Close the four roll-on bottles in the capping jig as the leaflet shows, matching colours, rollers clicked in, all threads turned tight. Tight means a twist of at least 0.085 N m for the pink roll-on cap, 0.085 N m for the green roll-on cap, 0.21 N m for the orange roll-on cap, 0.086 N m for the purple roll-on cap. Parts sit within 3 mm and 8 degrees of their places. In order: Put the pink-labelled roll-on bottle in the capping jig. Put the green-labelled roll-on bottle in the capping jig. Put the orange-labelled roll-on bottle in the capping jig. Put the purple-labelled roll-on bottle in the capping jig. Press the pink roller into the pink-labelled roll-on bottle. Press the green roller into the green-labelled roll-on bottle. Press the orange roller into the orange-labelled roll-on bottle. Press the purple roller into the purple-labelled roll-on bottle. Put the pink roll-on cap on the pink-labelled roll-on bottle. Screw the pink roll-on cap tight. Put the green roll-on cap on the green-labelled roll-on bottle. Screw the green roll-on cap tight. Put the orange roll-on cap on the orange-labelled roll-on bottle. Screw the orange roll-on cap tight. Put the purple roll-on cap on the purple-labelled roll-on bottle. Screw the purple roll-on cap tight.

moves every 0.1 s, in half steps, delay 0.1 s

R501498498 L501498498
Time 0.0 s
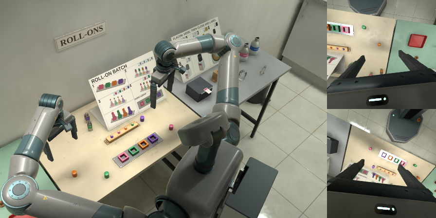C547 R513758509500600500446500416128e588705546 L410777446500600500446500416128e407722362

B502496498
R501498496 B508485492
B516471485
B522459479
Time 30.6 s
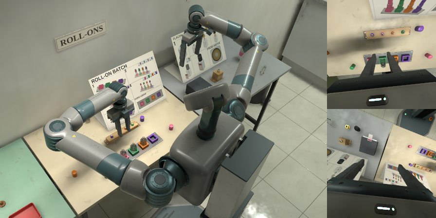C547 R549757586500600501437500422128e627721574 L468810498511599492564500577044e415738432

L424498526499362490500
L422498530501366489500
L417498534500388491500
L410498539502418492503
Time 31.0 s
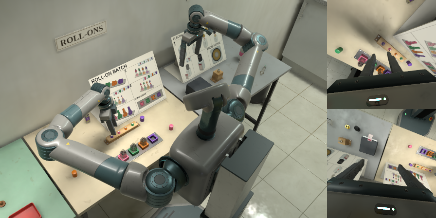C547 R549757586500600501437500422128e627721574 L455810503519598502490500600044e410739422

L400498552502452497500
L392498563
L390498574
L393498582
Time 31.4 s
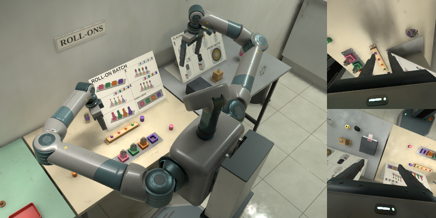C547 R549757585500600501437501422128e627721574 L439810511521597510455500589047e410741420

L399500590
L407502593501500503503
L428512579
L450520557
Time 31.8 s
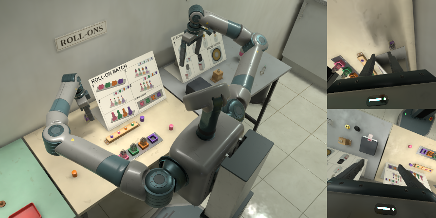C547 R549757586500600501437501422128e627721574 L421810526521597510454501589048e415742434

L474520531
hold
hold
hold
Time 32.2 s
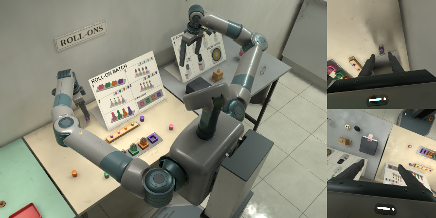C547 R549757586500600501437501422128e627721574 L415813534521597510454501589050e421744443

L501498498
hold
hold
L501514498
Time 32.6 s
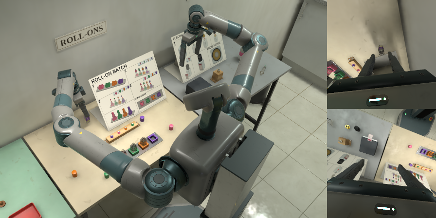C547 R549757586500600501437501422128e627721574 L415814534520597510454500589050e421744443

L503530499
L503550499
L503558499
L501552498
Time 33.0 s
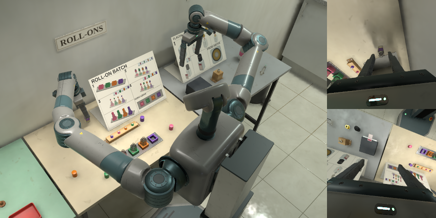C547 R550757586500600501437501422128e627721574 L415818534520597510454500589050e421747444

L501540498
hold
L502510497
hold
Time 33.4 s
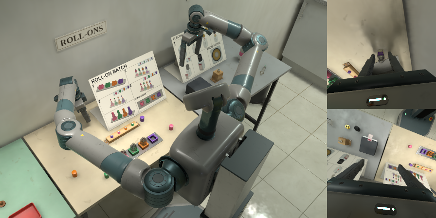C547 R549757586500600501437501422128e627721574 L415825534520597510454500589050e422751444

hold
L499498497500500500460
L499498497500500500460
L502498497500500500467
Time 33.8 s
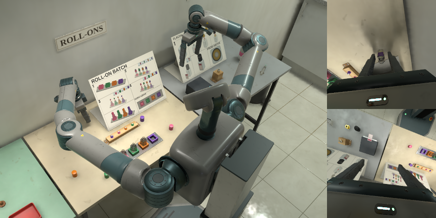C547 R549757586500600501437501422128e627721574 L415826534520597510454500589033e422751444

L502498497
hold
hold
L499470497
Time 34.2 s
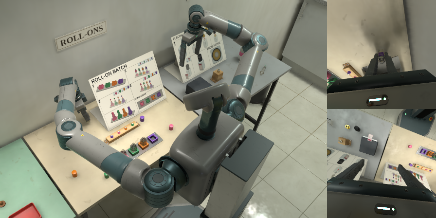C547 R549757586500600501437501422128e627721574 L415826534520598510454500589025e422751445

L500438496
L506398490
L514380476
L531386449
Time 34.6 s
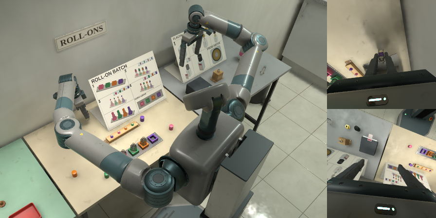C547 R549757586500600500437501422128e627721574 L415818534520598510454500589025e421747444

L548412422e456444418
L569448401
L585474392499506497500
L605492398499524497500
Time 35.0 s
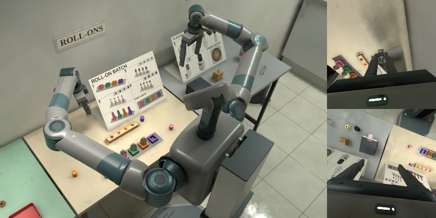C547 R549757586500600500437500422128e627721574 L421802524519598511454499589025e414737431

L620498409499542497500
L630500426499558497500
L638500442497564496500
L643500456497566498500
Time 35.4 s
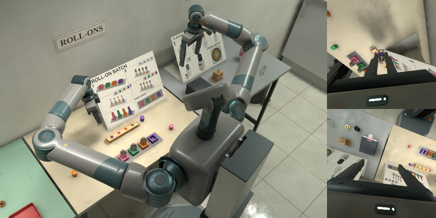C547 R549757585500600500437500422128e627721574 L440801509520598508471499596025e410735420

L646500469498566499500
L646498480498566499500
L647498490499566497500
L647498499499566497500
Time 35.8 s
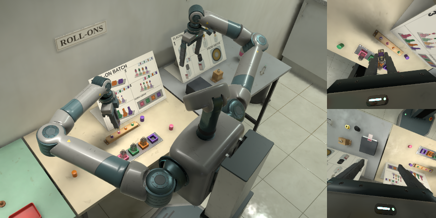C547 R549757586500600500437500422128e627721574 L463802503522598498508500600025e412736427

L644500505501566498500
L644506509501566498500
L638518511500564500500
L619546509500564500500
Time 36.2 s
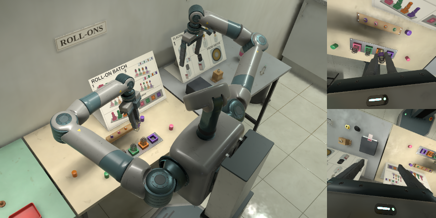C547 R549757586500600501437501422128e627721574 L487802504520597490545500589025e421736444

L592570508500558500500
L557576504501542498500
L530562500501524498500
L510538499
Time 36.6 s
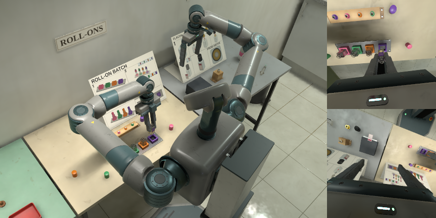C547 R550757586500600501437500422128e627721574 L504812506515597483572501569025e433742458

L502518497
hold
hold
hold
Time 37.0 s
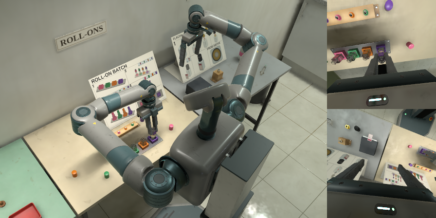C547 R549757585500600501437501422128e627721574 L505817506515597483575500566025e434746459

hold
hold
hold
L501508498
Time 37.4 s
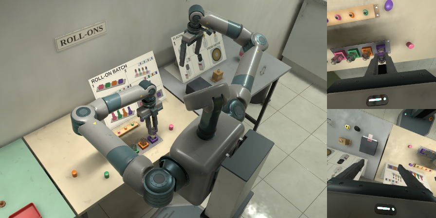C547 R549757586500600501437500422128e627721574 L505817506515597483575500566025e434746459

L501518498
L502530497
L499534497
L499532497
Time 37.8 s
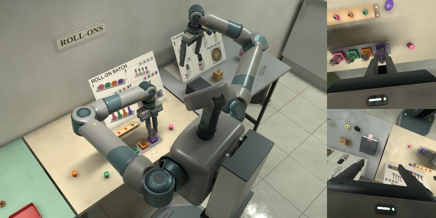C547 R550757586500600501437501422128e627721574 L505819506515597483575500566025e434747459

L501524498
L501514498
hold
hold
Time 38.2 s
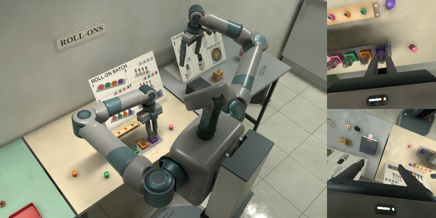C547 R549757586500600501437501422128e627721574 L505824506515597483575500566025e434750459

hold
hold
L499500497502500501513
hold
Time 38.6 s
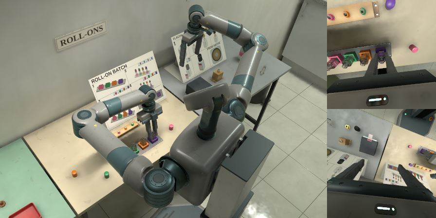C547 R549757586500600501437501422128e627721574 L505824506515597483575500566025e434751459

hold
L500498496500500500500
L502494497
L502470497
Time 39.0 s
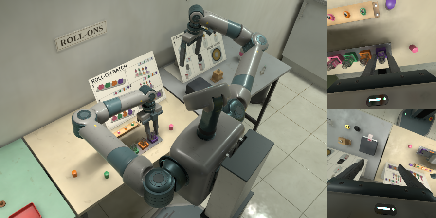C547 R549757586500600501437501422128e627721574 L505825506515598483575500566038e434750459

L497442498500506500500
L472416501505536503500
L443406503509572505497
L407422508513600505500
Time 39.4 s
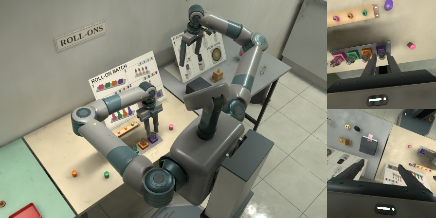C547 R549757586500600501437501422128e627721574 L504817506514598483578500562038e434746459

L380448514515610506500
L362474517516614504500
L357492519517616503497
L360512518517616498500
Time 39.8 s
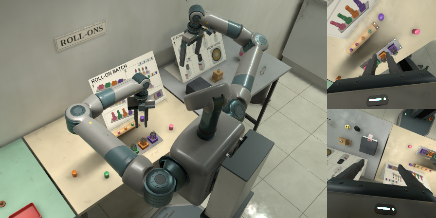C547 R550757586500600501437500422128e627721574 L487807509502599487600499507035e429738454

L369532517516614495500
L397556512515606494500
L429570509512590495500
L461568504508560498500
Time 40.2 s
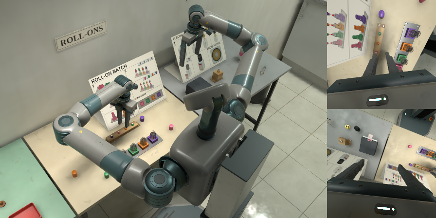C547 R549757585500600501437501422128e627721574 L465811512499600497584499445032e420743442

L483554502505532498500
L496532500
hold
hold
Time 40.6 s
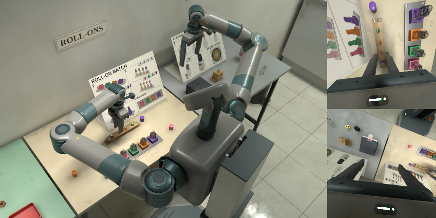C547 R550757586500600500437500422128e627721574 L460821513500600500566500425032e418749438

hold
hold
L502512497
L502524497
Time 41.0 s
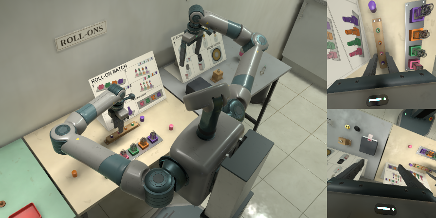C547 R549757586500600501437501422128e627721574 L460822513500600500566500425032e418750438

L502530497
L501528498
L501518498
hold
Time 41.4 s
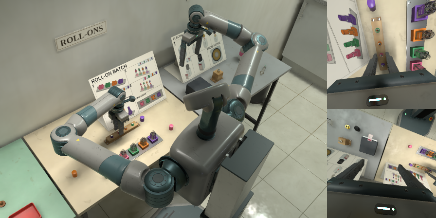C547 R549757586500600501437501422128e627721574 L460826513500600500566500425032e418752438

hold
hold
L501498498500500500468
hold
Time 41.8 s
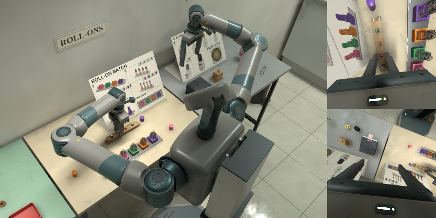C547 R549757586500600501437501422128e627721574 L460828513500600500566500425032e418753438

hold
hold
hold
hold
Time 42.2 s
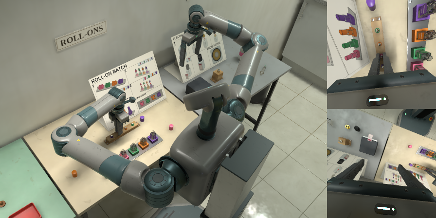C547 R549757586500600501437501422128e627721574 L460828513500600500566500425013e418753439

L500476496e499480502
L502450492
L506424473
L512412449
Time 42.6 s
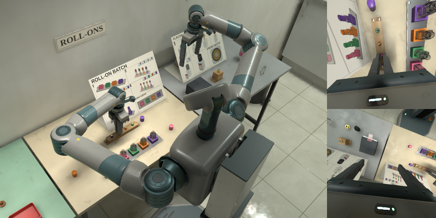C547 R549757586500600501437501422128e627721574 L460825513500600500566500425013e418751438

L518420418
L522436398
L527456382
L529468379
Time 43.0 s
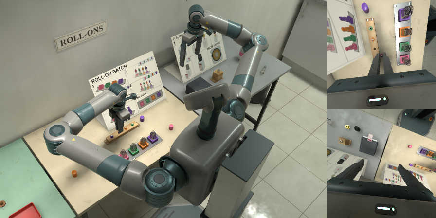C547 R550757586500600500437500422128e627721574 L463812502500600501566501425013e414743431

L529478381
L526486391
L523496410
L517506432
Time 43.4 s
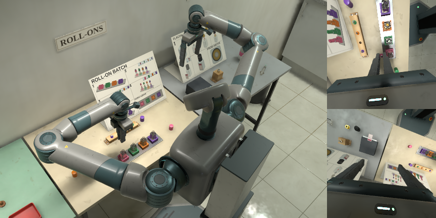C547 R549757585500600500437500422128e627721574 L467808483500600501566501425013e409740420

L510514457
L505518478
L501514489
L500508496
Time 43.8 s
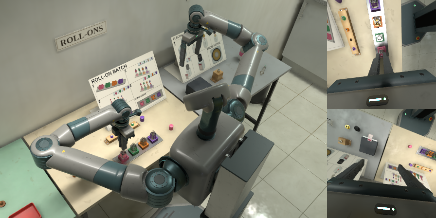C547 R549757585500600500437500422128e627721574 L469809475500600500566500425013e408742416

hold
hold
L502500497
hold
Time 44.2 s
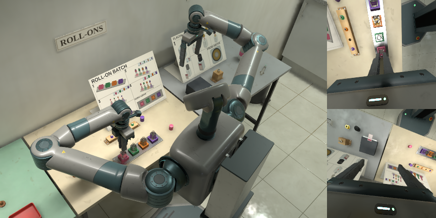C547 R549757586500600501437501422128e627721574 L469810474500600500566500425013e408743416

hold
hold
L501504498
L501508498
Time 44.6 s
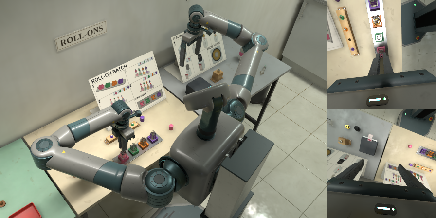C547 R549757586500600501437501422128e627721574 L470811474500600500566500425013e408743416

L501514498
L501516498
L501520498
L499522497e502512501
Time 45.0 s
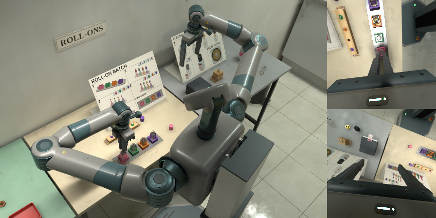C547 R549757586500600501437501422128e627721574 L470813474500600500566500425013e408744416

L499522497e502512501
L500524496e502514501
R499500497 Le502518501
hold
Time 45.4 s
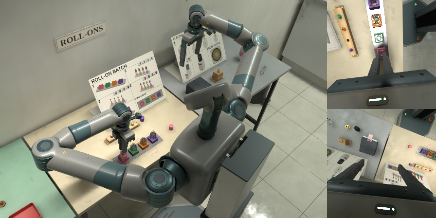C547 R550757585500600501437501422128e627720574 L470815474500600501566501425013e408745416

L500512496
L500502496
L500492496
L500484496
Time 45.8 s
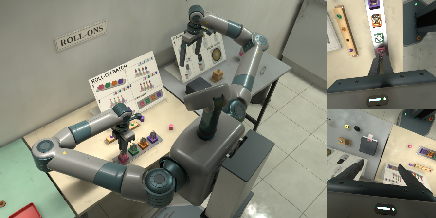C547 R549757585500600501437501422128e627721574 L470815474500600501566500425013e408745416

L502482497
hold
hold
hold
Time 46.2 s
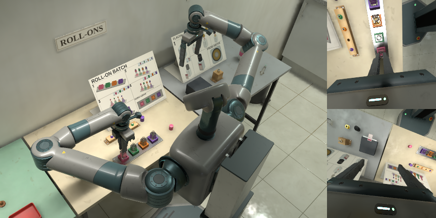C547 R549757586500600501437501422128e627721574 L470813474500600500566500425013e408744416

hold
L499506497
L499512497
L499512497
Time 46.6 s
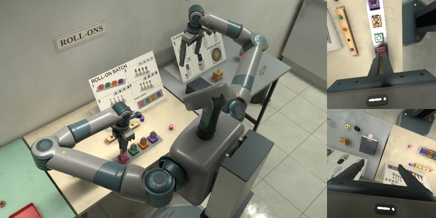C547 R549757586500600501437501422128e627721574 L470813474500600500566500425013e408744416

L501508498500500500512
hold
hold
hold
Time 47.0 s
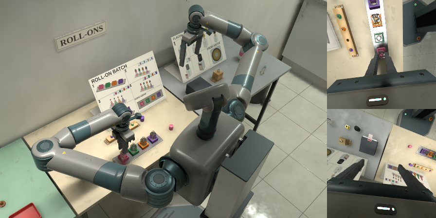C547 R549757586500600501437501422128e627721574 L470815474500600500566500425025e408745416

L499494497
L500474500
L502452508
L507442541
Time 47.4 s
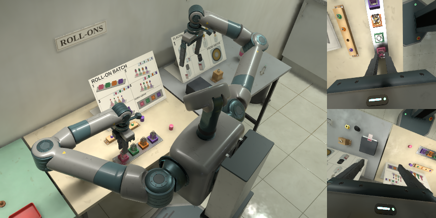C547 R549757586500600501437501422128e627721574 L470814474500600500566500425025e408745416

L512446578500500500503e525462566
L516464607e536470588
L517478622
L519490627
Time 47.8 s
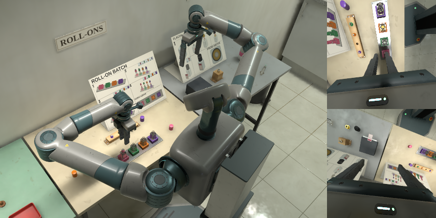C547 R549757585500600501437501422128e627721574 L471805485500600500566500425028e411738425

L519496627502500501504
L519502627
L520510625
L517530617
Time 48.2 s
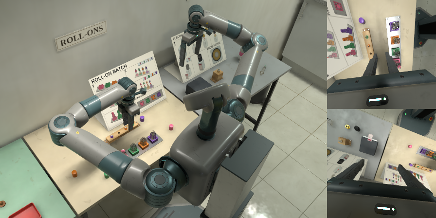C547 R549757586500600501437501422128e627721574 L474804506500600499566499425032e420738441

L514554602
L509572574
L505578544
L502566522
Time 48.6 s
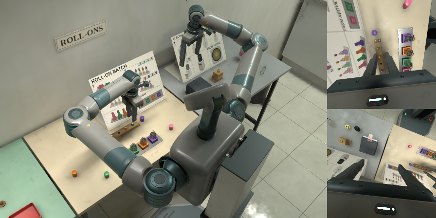C547 R549757586500600501437501422128e627721574 L477812524500600499566499425032e429742454

L501552507
L500530500
L501514498
hold
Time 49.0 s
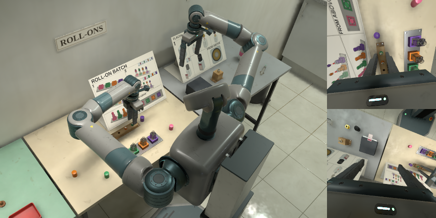C547 R549757585500600501437501422128e627721574 L477821527500600500566500425032e431748456

hold
hold
hold
L499510497
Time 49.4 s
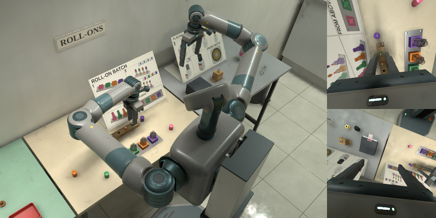C547 R549757586500600501437501422128e627721574 L477822527500600500566500425032e431749456

L498522499
L498532499
L501530498
L501520498
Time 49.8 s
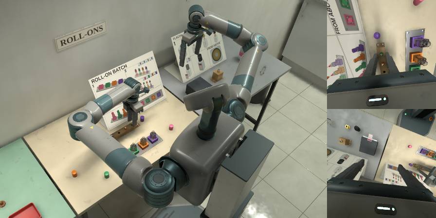C547 R549757586500600501437501422128e627721574 L477825528500600500566500425032e431751456

hold
hold
hold
L502498497500500500469
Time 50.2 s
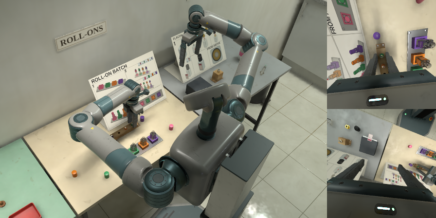C547 R549757586500600501437501422128e627721574 L477828528500600500566500425032e431752456

hold
hold
L499498497
hold
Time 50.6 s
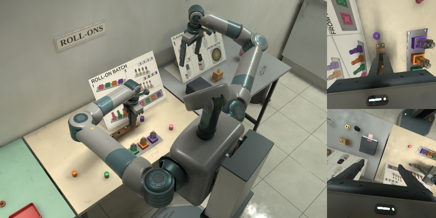C547 R549757586500600501437501422128e627721574 L477828528500600500566500425013e431752456

hold
hold
L501474498
L502446492
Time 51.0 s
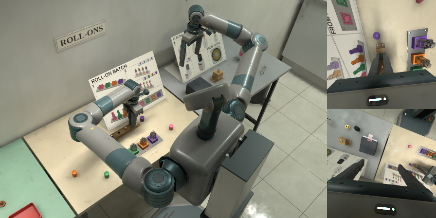C547 R549757586500600501437501422128e627721574 L477828528500600500566500425013e431752456

L503420470
L506412439
L509422409
L512440388
